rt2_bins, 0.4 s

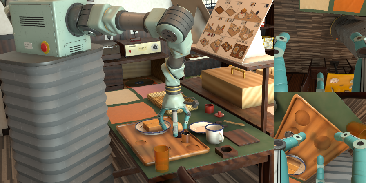R 189 -463 113, 1 0 -100, -91 42 -1, 73, tips 0 -45 147, 38 22 147, -39 22 146. L 392 343 484, 0 0 -100, 0 -100 0, 142, tips 0 82 147, 71 -41 147, -71 -41 147. Base. Camera -961 -1205 702, 75 60 -30, 61 -79 -6

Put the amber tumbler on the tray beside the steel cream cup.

0 82 121 133 128 128 128 123 128 128 128 128 128 128 128 128 128 128 128 128 128 128 128 0 128 128 128 128 128 128 128 128 128 128 128 128
